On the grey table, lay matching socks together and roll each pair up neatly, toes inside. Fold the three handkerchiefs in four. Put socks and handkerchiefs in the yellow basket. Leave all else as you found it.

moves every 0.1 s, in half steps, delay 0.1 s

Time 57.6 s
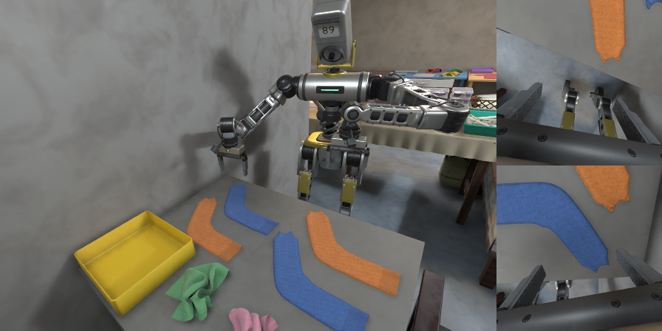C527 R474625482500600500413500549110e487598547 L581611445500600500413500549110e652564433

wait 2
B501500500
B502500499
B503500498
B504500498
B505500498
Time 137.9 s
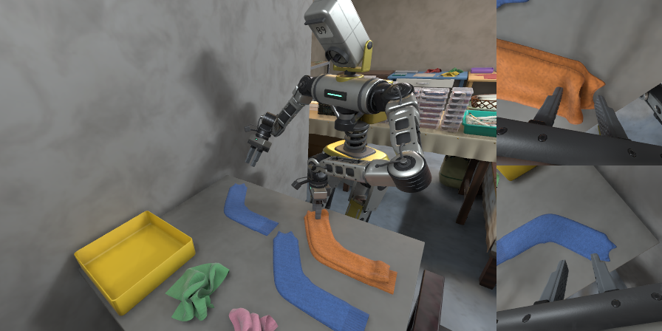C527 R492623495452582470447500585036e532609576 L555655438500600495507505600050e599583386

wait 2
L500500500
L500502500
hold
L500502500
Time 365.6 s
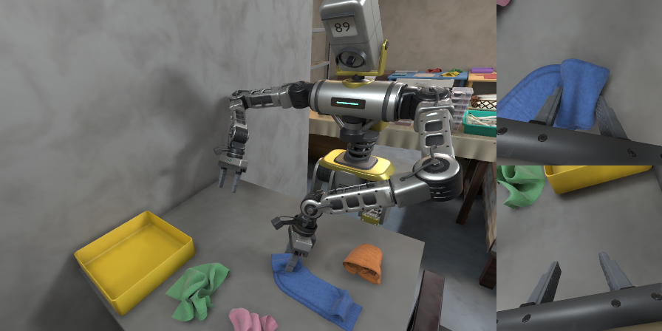C527 R469626449469586461422500563060e486560540 L518654380465593493508511599050e602576366

L500500500500500500497
hold
L500500500500500500497
hold
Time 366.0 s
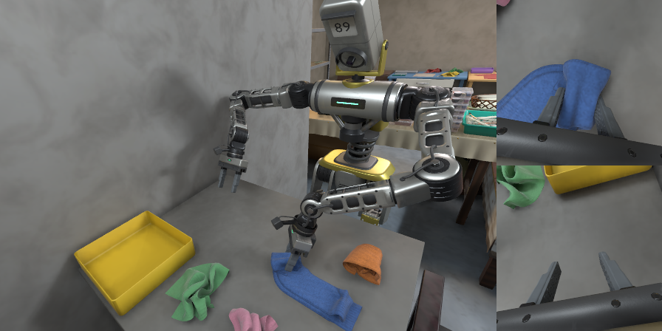C527 R469626449469586461422500563060e486560540 L518654380465593493508511599044e602576366

L500500500500500500497
hold
L500500500500500500497
hold
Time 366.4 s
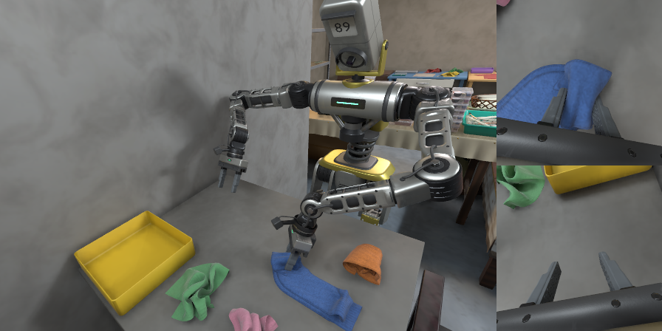C527 R469626449469586461422500563060e486560540 L518654380465593493508511599038e602576366

L500500500500500500497
hold
L500502500500500500497
hold
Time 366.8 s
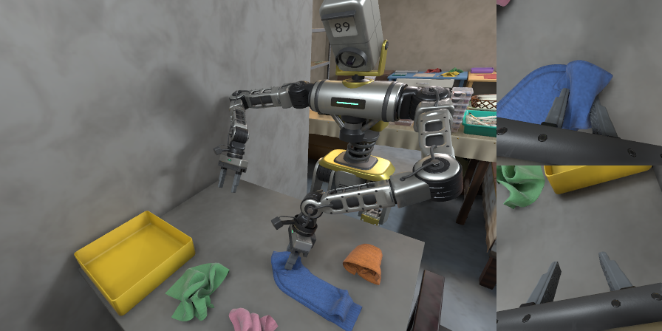C527 R469626449469586461422500563060e486560540 L518654380465593493508511599032e602576366

L500500500500500500497
hold
L500500500500500500497
hold
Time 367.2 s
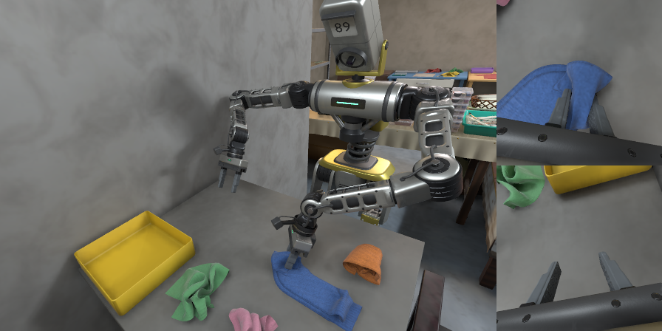C527 R469626449469586461422500563060e486560540 L518654380465593493508511599026e602576366

L500500500500500500497
hold
L500500500500500500497
hold
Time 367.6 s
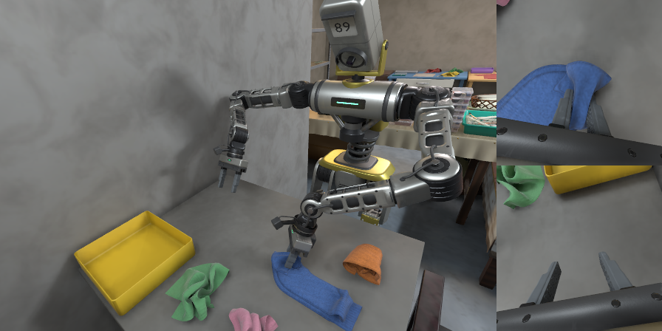C527 R469626449469586461422500563060e486560540 L518654380465593493508511599020e602576366

L498500498500500500497
hold
L500500500500500500497
hold
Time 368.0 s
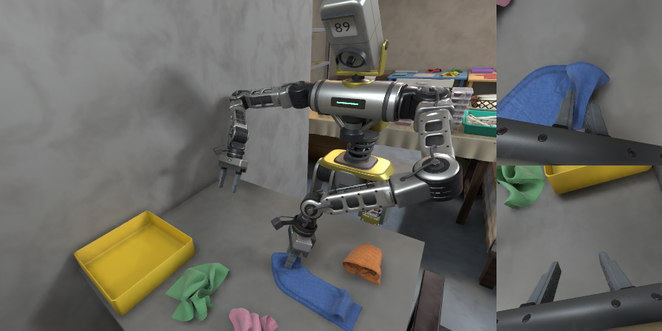C527 R469626449469586461422500563060e486560540 L518654380465593493508511599015e602576366

hold
L500498500504498500500
L500494500508496499500
L498488498516494500500
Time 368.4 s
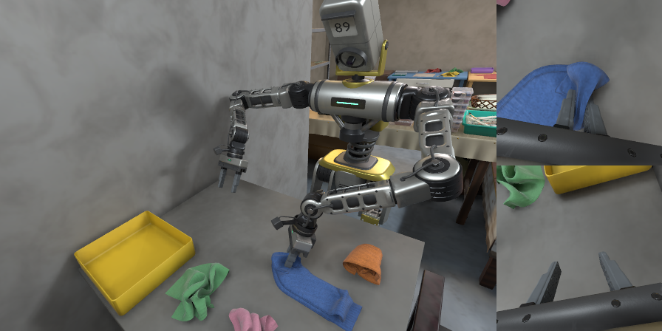C527 R469626449469586461422500563060e486560540 L518654380465593493507510599014e602576366

L498484496522492500500
L501486494524490500500
L501488494526488499500
L499490494526488501500
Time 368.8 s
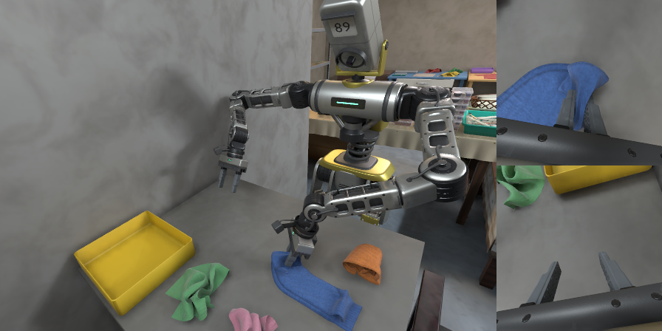C527 R469626449469586461422500563060e486560540 L518651379465594505501495600013e604576365

L499492494524488502500e510504497
L501494494524488502500e510504497
L501494494524486502500
L501496494524486502500
